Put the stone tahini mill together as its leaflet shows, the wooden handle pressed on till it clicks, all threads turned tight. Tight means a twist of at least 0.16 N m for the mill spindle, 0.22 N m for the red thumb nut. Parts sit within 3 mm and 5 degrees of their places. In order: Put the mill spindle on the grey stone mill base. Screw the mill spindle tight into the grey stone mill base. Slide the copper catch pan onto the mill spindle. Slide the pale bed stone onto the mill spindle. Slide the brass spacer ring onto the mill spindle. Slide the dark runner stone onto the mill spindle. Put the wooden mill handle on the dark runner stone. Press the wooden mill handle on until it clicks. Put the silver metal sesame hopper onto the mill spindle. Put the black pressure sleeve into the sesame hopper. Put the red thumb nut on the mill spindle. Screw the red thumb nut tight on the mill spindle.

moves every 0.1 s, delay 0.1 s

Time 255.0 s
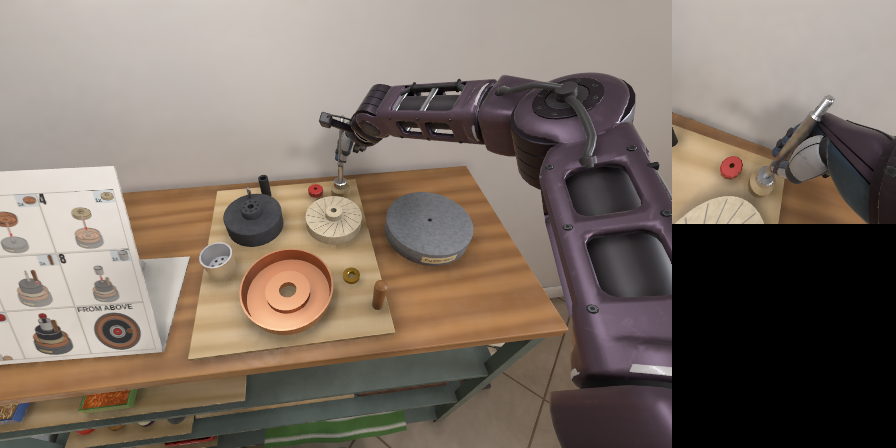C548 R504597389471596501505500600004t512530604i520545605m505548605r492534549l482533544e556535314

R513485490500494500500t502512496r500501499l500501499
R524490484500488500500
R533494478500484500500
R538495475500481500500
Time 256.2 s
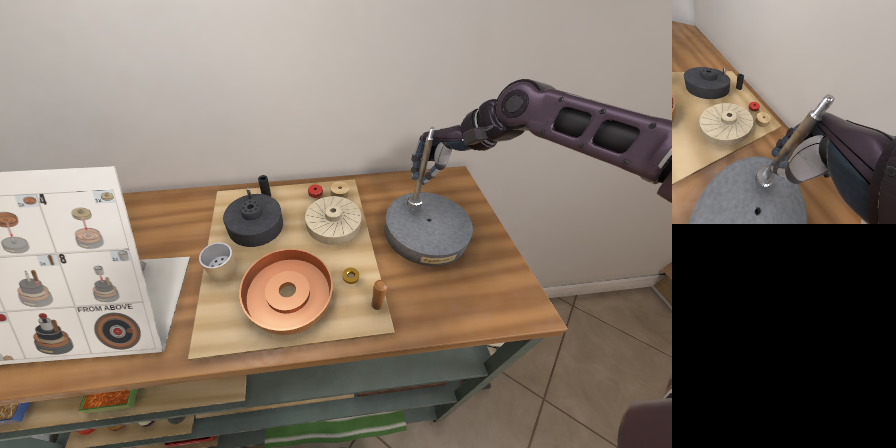C548 R544590364476596483441500581004t513530604i520546605m505548605r491535547l482535542e596542293

R516497488500491500500
R508499493500495500500
R503499497
hold
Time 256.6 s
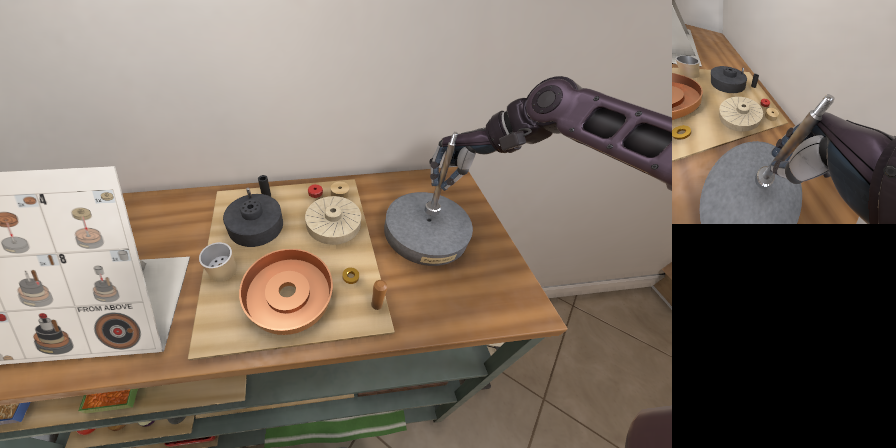C548 R549590361478596481435500576004t513530604i520546605m505548605r491535547l482535542e599543291

hold
hold
R499501499
R499503499
R498504500
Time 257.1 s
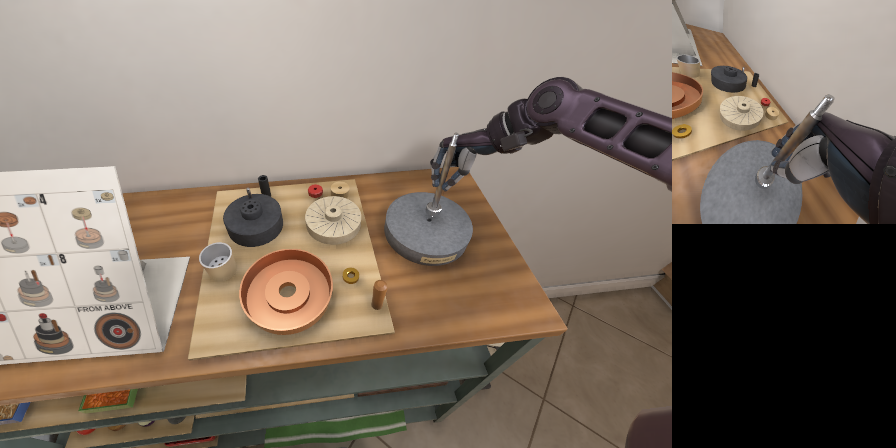C548 R549591361478596481435500576004t513530604i520546605m505548605r491535547l482535542e599544291

R498503500
R498503500
R499503499
R499502499
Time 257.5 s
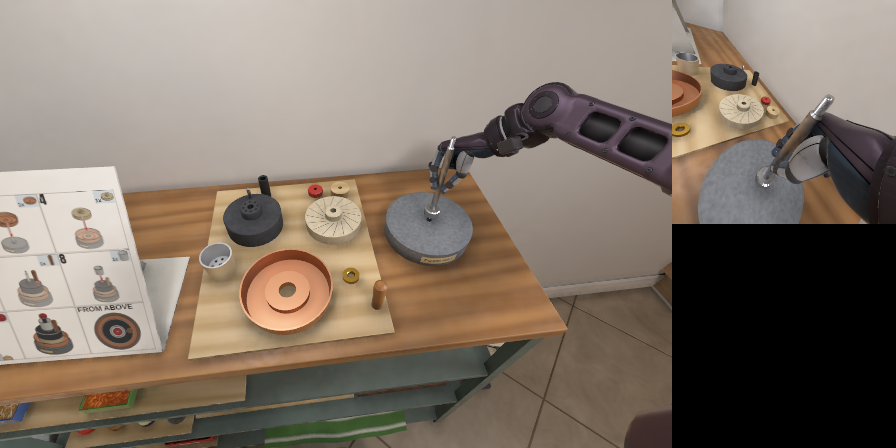C548 R549593361478596481435500576004t513530604i520546605m505548605r491535547l482535542e598544291

hold
hold
hold
R499501498
R498503498
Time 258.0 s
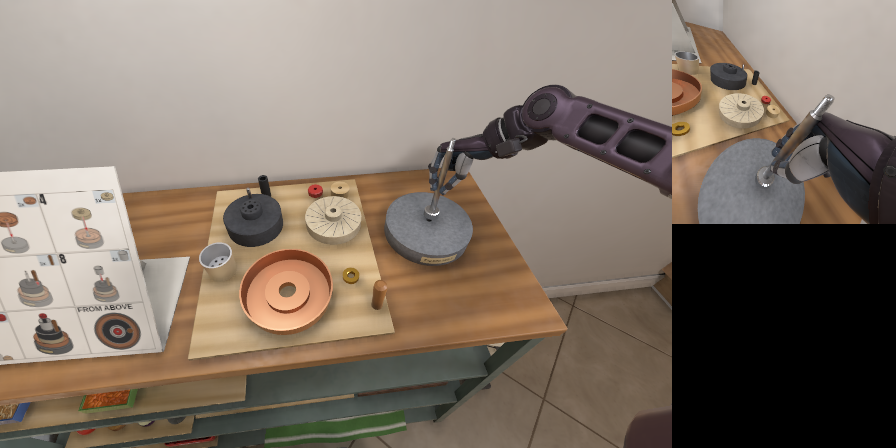C548 R549593361478596481435500576004t513530604i520546605m505548605r491535547l482535542e598545291

R499505499
R499504499
R499502499
hold
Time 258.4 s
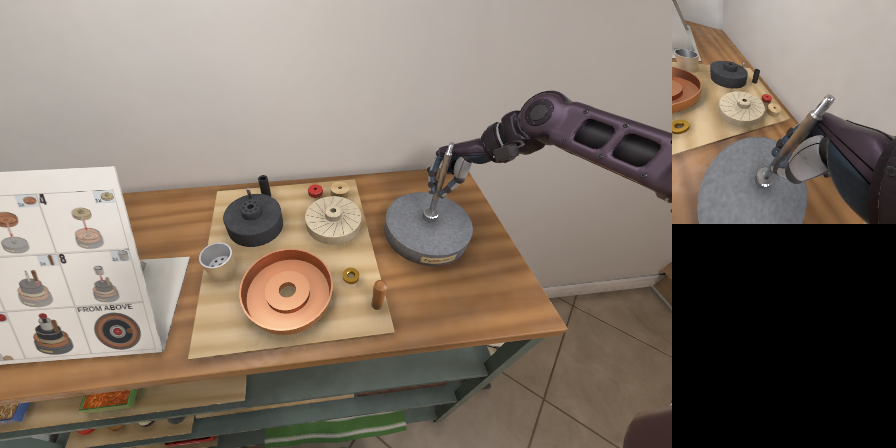C548 R549595361478596481435500576004t513530605i520546605m505547605r491535547l482535542e598546291

hold
hold
R499501497t501513495m500492496r500501500
R499503496t501510496i499495498m500494497
R500502497t500505499i500499500m500499500
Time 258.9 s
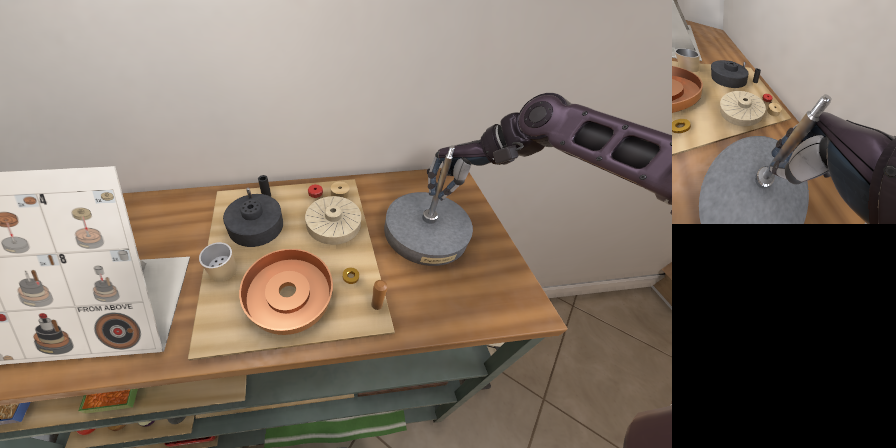C548 R549596361478596481435499576005t514529604i520545605m505547605r491536547l482535542e598546291

Rt500499500i500501500m500502501r500499500
R499502498499499500500t500497500i500504500m500504501r500499500
Rt500495500i500505500m500506500
R499503499500497499500t499484499i500518499m500517499r500500503l500499503
R499504499500494499500t499486500i499517500r500499503l500499502
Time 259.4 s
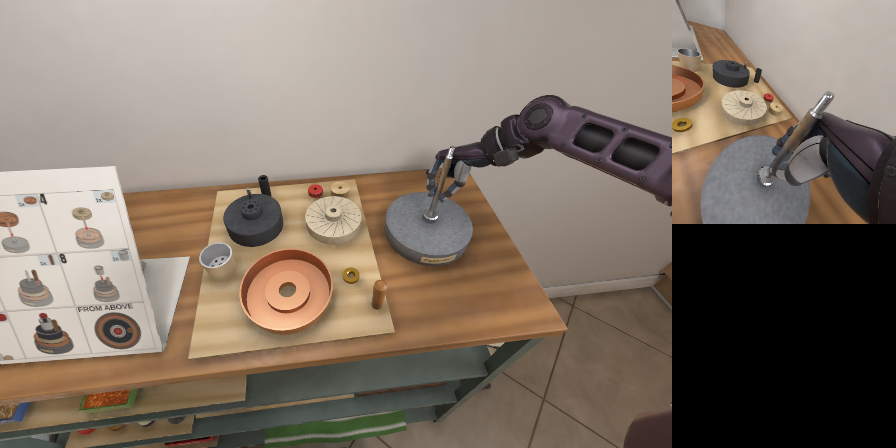C548 R549597360478596480434500575013t513526605i521550605m505552605r491535547l482535542e598546291

R498507499499490499500t499490500i499513500m500511500r500499506l501498505e492502510
R498510500498487498500l500499502
R498512500498484498500t500499500i500501500l501498503
R499513500498483498500r500500502l501499502
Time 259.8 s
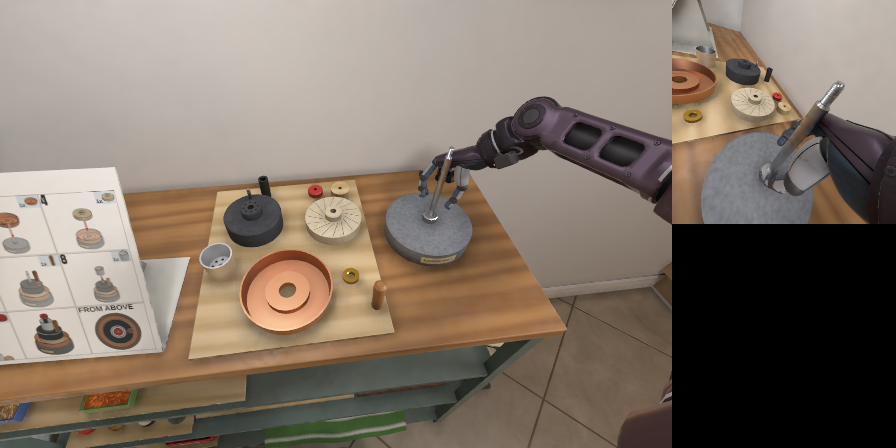C548 R549601360483596476423503564040t512513605i520565605m505565605r492534553l482533547e593548296

R498513500498482497500r500500502l501499502
R498513500499482497500
R497513500499482497500l500500501
R498513499499483497500
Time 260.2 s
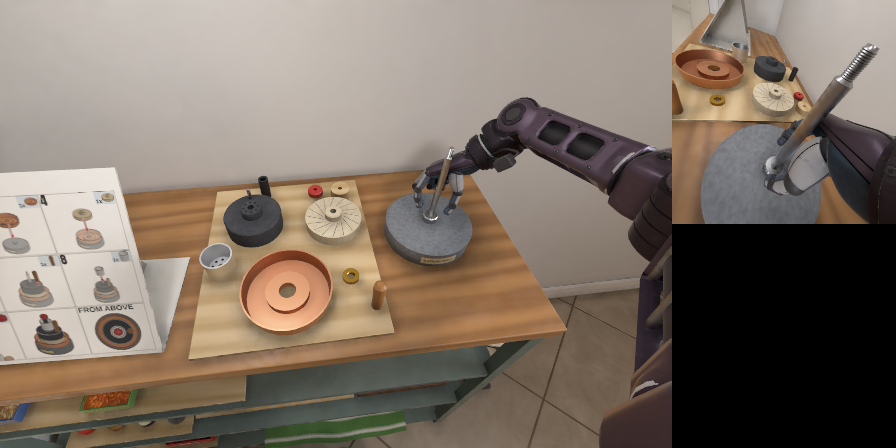C548 R549606360493595471410507542040t512513604i520565605m505566605r492534555l482532549e585552303

R498512499499484497500
R498510499499487497500t500505500i500495500m500495500l500501501
R499506499500491498500
R499502499t500505500i500495500m500495500
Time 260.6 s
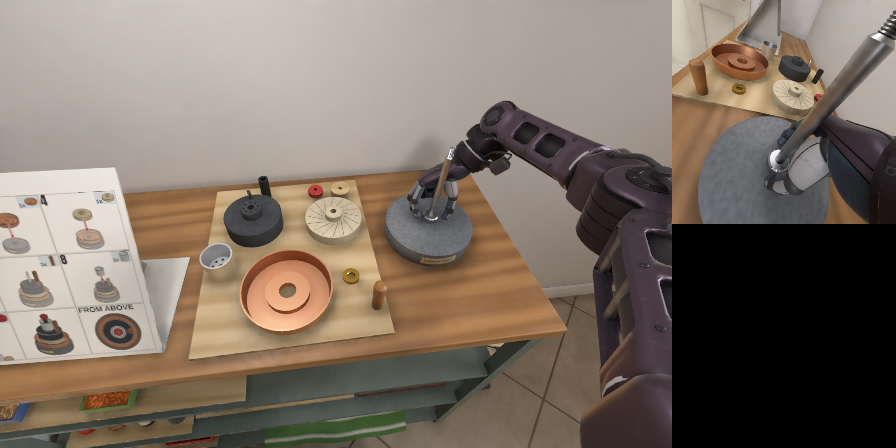C548 R549611360503595469403511522036t512515604i520563605m505563605r492534555l482533550e577555307

R499500499500499499500t500504500i500495500m500495500
Rt500504500i500495500m500495500
R500500499t500504500i500495500m500495500
Rt500499500m499500500
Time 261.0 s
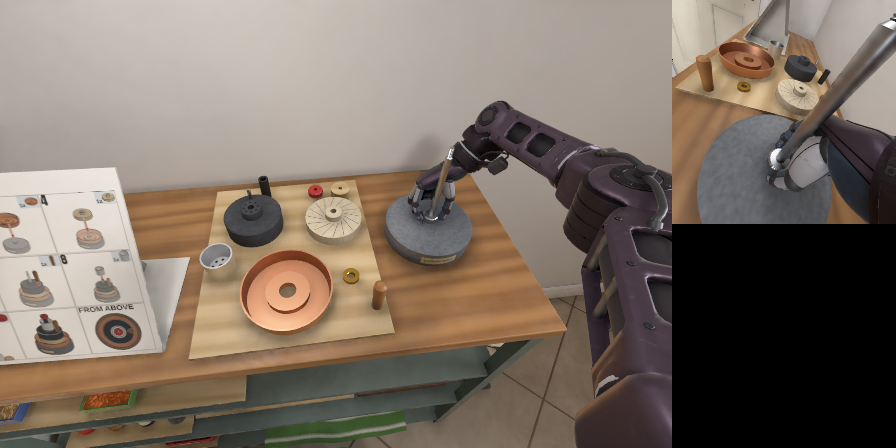C548 R549611360505595469403511520026t512519605i520557606m505558605r492534555l482533550e577555308

Rt501505499m500498499
R500500499500505500500t501510497i499496498m500496498r500500498l500500498
R500500499500513500500t501515497i499494498m500493498
R501500499500526500500t501513497r500500497l501500498e528492484
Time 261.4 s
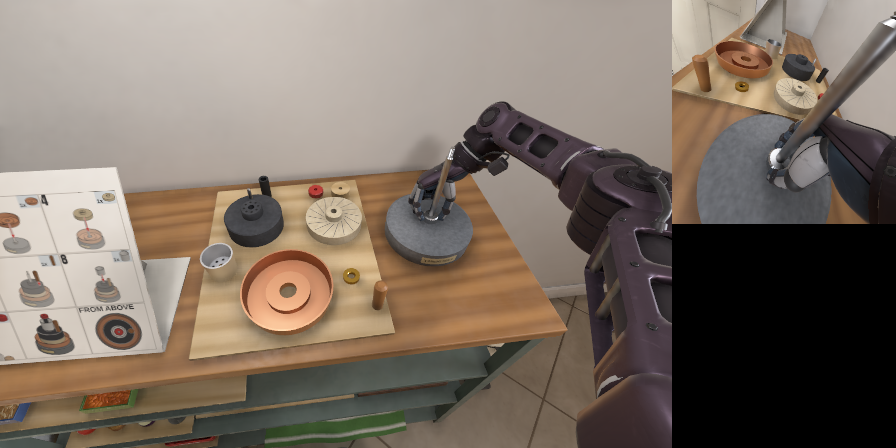C548 R549612360502595468405511528025t512520604i520557605m506558605r492534554l482533549e580555306

R502499499500541499500i499493498l501501498
R502499498500551499500r500500498
R502500498501553500500r500500498l500500498
R502500498501549500500
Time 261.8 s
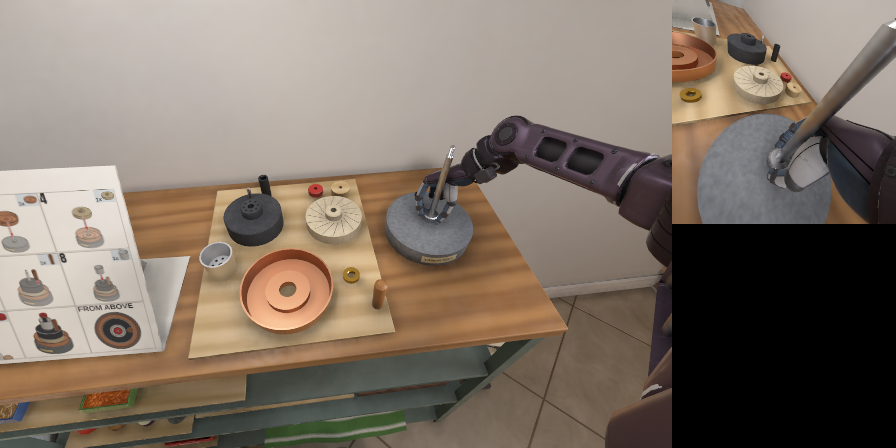C548 R549611361484595473440512579024t512521604i520556605m506558605r492534551l482534547e594549295

R501500498500543500500t502513497r500500498l500500498e511474487
R500500498500539501500
R500500497500537501500r500500498l500501498e505492494
R499500497500539500500e507510493
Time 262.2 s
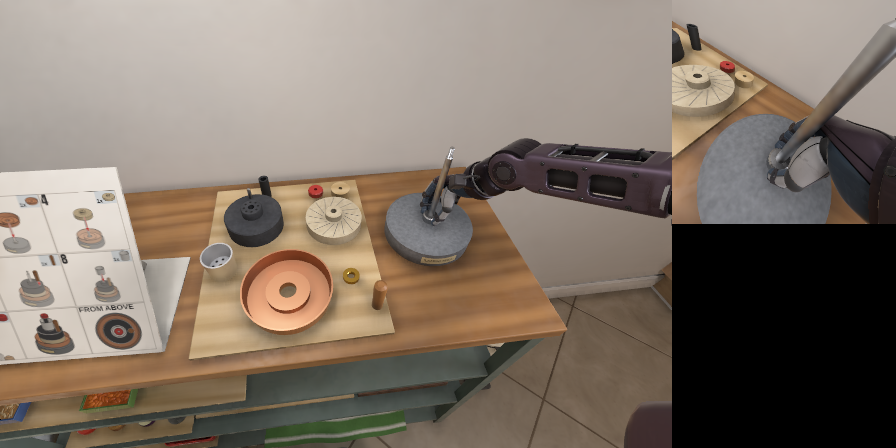C548 R549611360472595487493512599024t512521604i520556605m505558605r492534549l482534545e598541291

R500500497500540500500
R500500497500545500500r500501499l500501499
R499500498500550500500
R498500498500554500500
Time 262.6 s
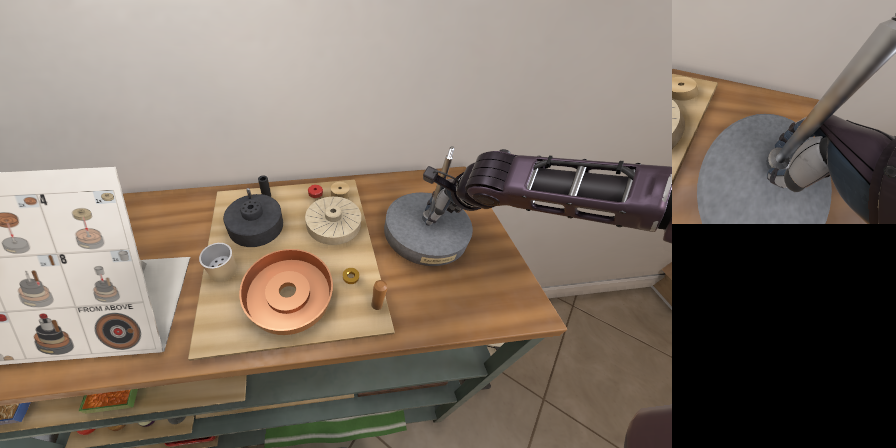C548 R549611360469595506552511585024t512521604i520556605m505558605r492534548l482535543e597545293

R498500497500554500500
R497500498499551500500t503513497r500501499
R498500498499547499500
R498500498499541499500e454462528
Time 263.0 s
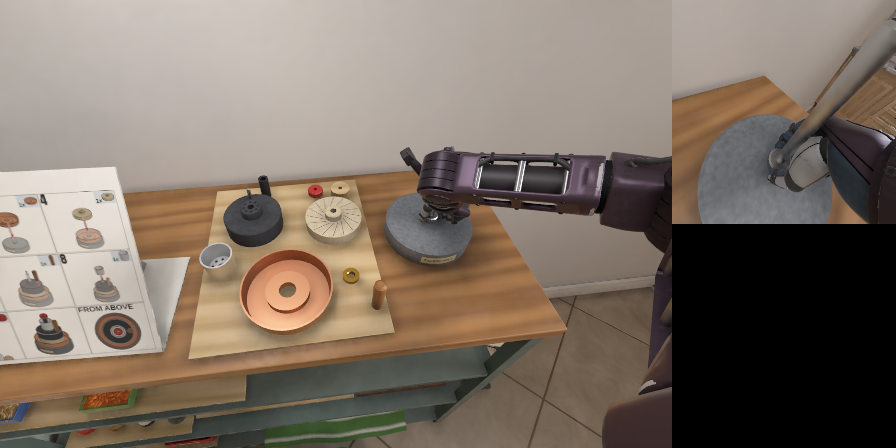C548 R549611360480595525595512530024t512520604i520556605m506557605r492535547l482535543e584543304

R498500499500534499500t503512497i499494499m500495499e458468521
R498499499500523500500t501506499i499498500m500498500e472482512
R499500499t500499500i500501500m500501500
R500500500499502500500t500497500i500502500m500502500e495494501
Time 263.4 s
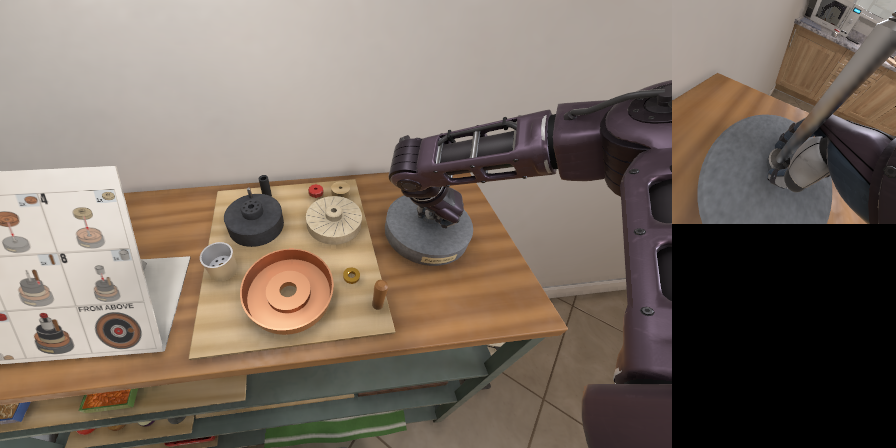C548 R549611360490595530599511498025t511520604i520557605m506558605r492535547l482535543e574534309

R499500500499499500500t500496500i500505500m500505500
R499500499499493500500t501494500i500507500m500508500r500499502l500500501
R499500499500484500500i500506500m500509501r500499505l500498504
R501500499500474500500t501497500m500509501r500499505l500499503
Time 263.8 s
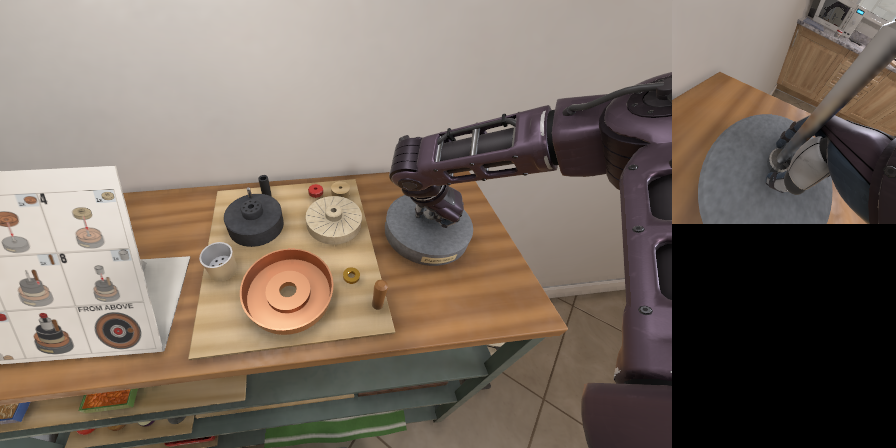C548 R549611360487595528599511508037t512514605i520563605m506562604r492535549l482535544e574532308

R501500500500464500500t501500500i500502500l501498504
R501500500500456500500m500507501l501499503e542515476
R500501500500452501500r500500502e548528470
R502501501500450501500m500504501e545530467
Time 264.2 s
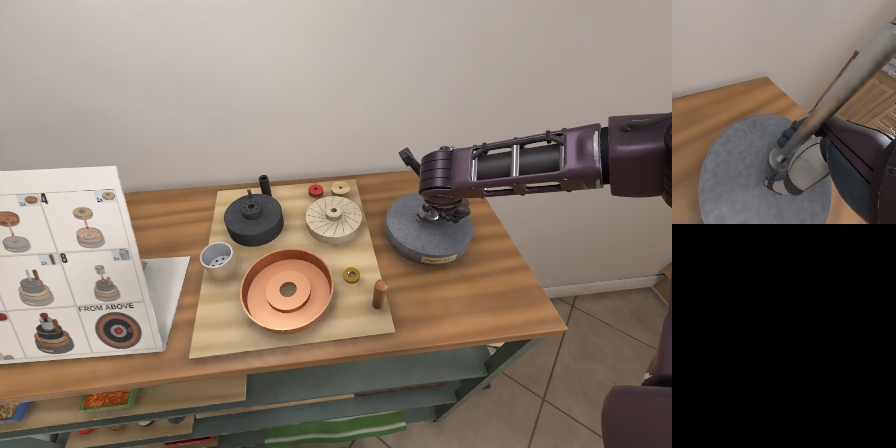C548 R549611360474595516579511560040t513513604i520565605m505567604r492534553l482533549e589537300

R501501502500447500500m500504502l500500501
R500501503501449500500m500503502r500500502l500500501
R499501502500455501500
R499501502500458501500m500503502
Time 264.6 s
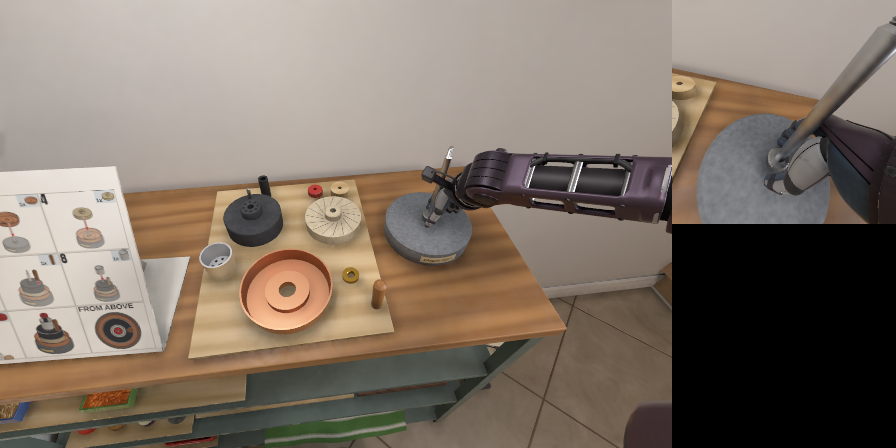C548 R549611360470595496522511597040t513514605i520565605m505567605r492534555l482533550e598541292

R499501502500461501500
R499501502500464501500m500503502
R498501502500464501500
R496501501500460501500m501504502
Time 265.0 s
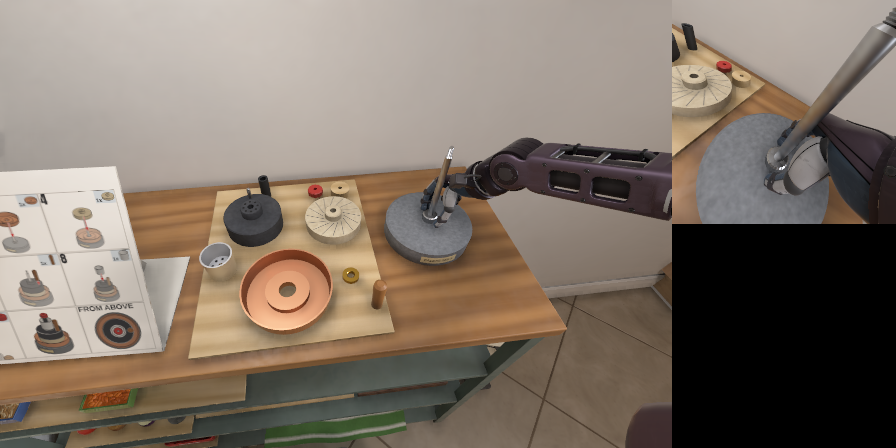C548 R549611361475595483476511596040t513514605i520565605m505566605r492534555l482533550e598542292

R496502500500457501500
R496502500500453501500
R495502500500449501500
R495501499499454501500e461512530
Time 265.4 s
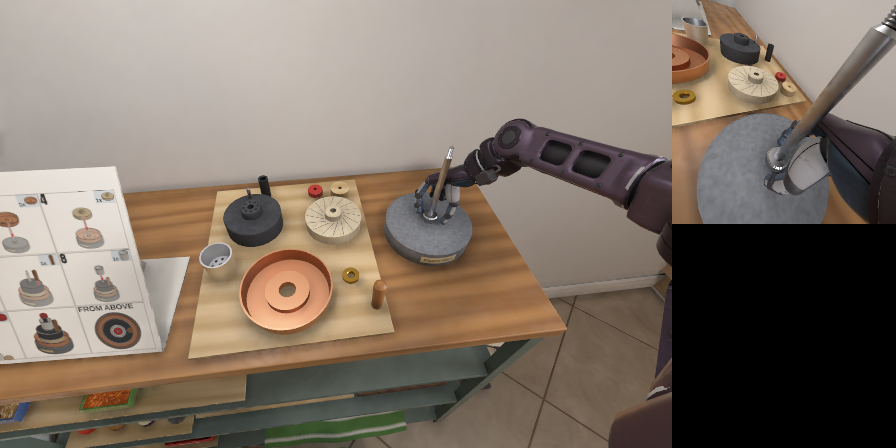C548 R549611361492595471419510557039t513514605i520565605m505566606r492534555l482533550e589552300

R495501498499462501500t500502500i500498500m500499501
R496501498499475500500t500505500i500495500m500495500
R497501498499486500500m500494499
Rt500505500i500495500m500494499
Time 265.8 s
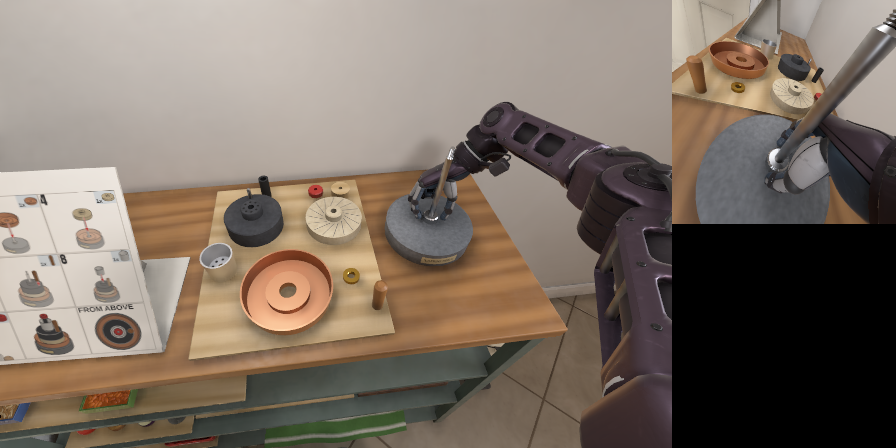C548 R549611361503595469403510523032t513517605i520561605m505562606r492534555l482533550e578554307

R500501498500498500500t500504500i500495500m500494500
Rt500504500i500495500
Rt500502500i500495500m500501500
Rt500503499i499499499m500499499
R500500498500503499500t500509498i499497499m500496499r500500498l500500499
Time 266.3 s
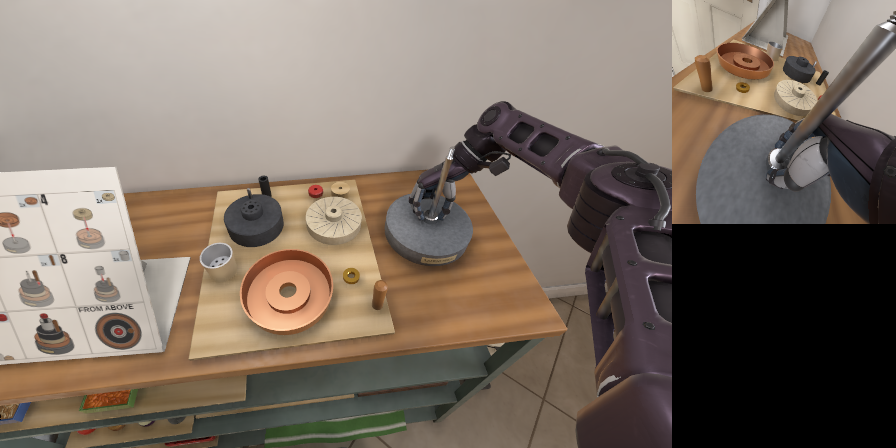C548 R549611361503595469403510521026t513519605i520557606m505558605r492534555l482533550e577554308

R500500498500510499500t501514496i499495498m500493498l500500498
R500500499500521500500i499494499r500500497l501500498
R501500499500537500500i499494499m499492498l501500498e535490478
R502500499500548500500t503513497i499494499m499493498r500500498l501500498
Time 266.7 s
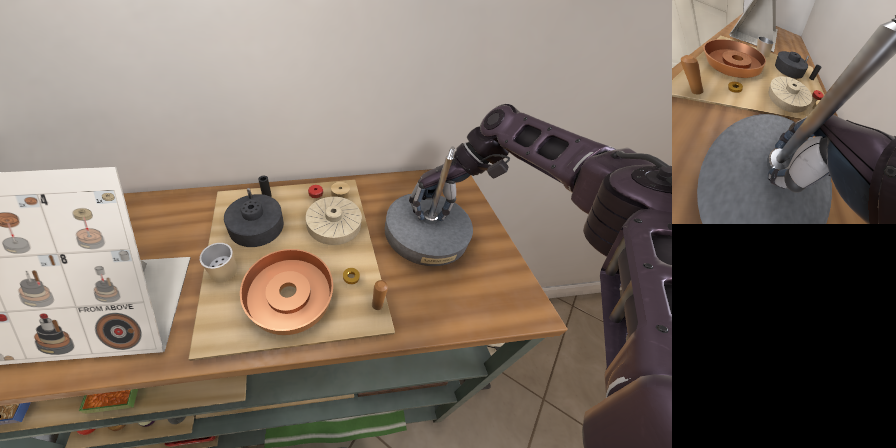C548 R549611360497595469409511541024t512521604i520557605m506558605r492534553l482533548e586552302

R502500498500551500500r500500498l500500498
R502500498500549500500r500500498l500500498
R501500498500544500500
R500500498500539500500r500500498l500500498
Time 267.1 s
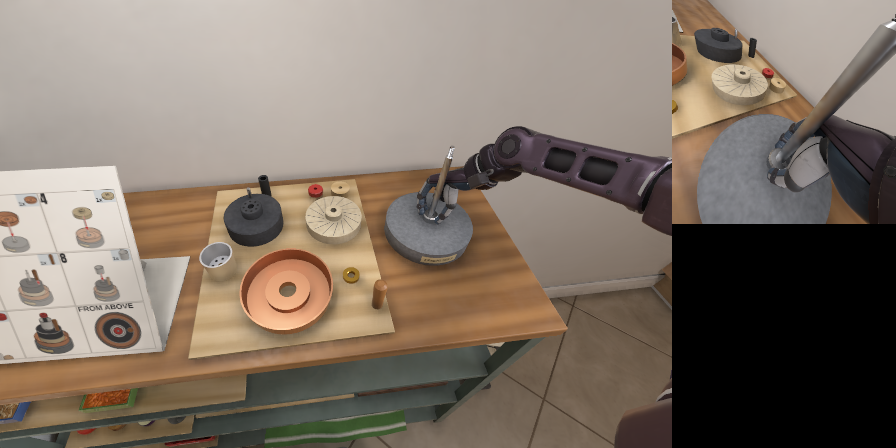C548 R549611360478595478457511589024t512521604i520557605m505558605r492534551l483533546e597545292

R500500497500536500500
R500500497500537500500e505502495
R499500497500540500500r499501498l500501499e504515497
R500500497500545500500
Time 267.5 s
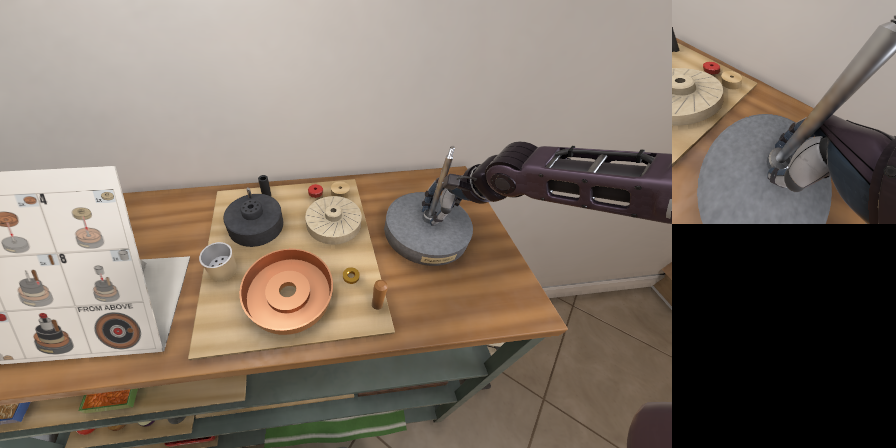C548 R549612360470595492507511599024t512521604i520557605m505558605r492534549l482533544e599545290

R499500497500549500500
R499500498500553500500e481502520
R498500498499554500500e471494528
R498500498499551500500e464482531
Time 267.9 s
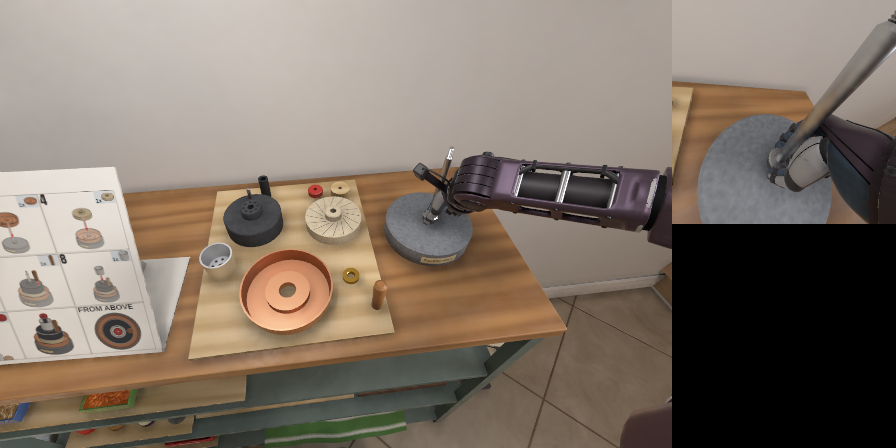C548 R549611360471595511562510578024t512521604i520557605m505558605r491535548l482534543e596546294

R498500498499549499500e458477531
R498500498499545499500e457476527
R498500498499537499500e460479521
R498500499500527499500t502508498i500496499m500496499l500501500e467482515
